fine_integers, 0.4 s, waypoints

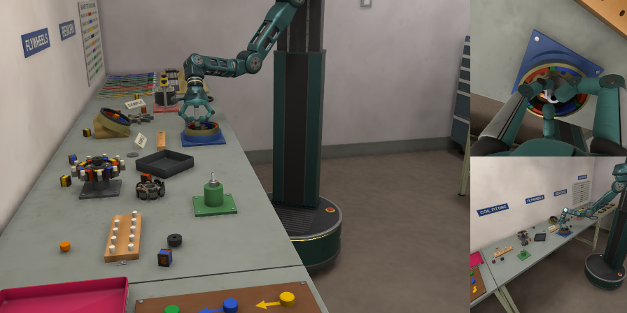R 555 -233 836, 1 0 -100, -89 -46 -1, 10, tips 0 1 151, 17 10 113, -17 10 112. Base. Camera 2052 517 1321, -87 -35 -34, -36 93 -2
55450,-23275,83642,-26768,16377,-120,1036,0,144,15134,1700,982,11268,-1678,968,11236,0,0,0

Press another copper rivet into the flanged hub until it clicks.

55536,-23210,81686,-26783,16393,-68,1001,0,21,15220,1694,1021,11292,-1694,963,11228,0,0,3
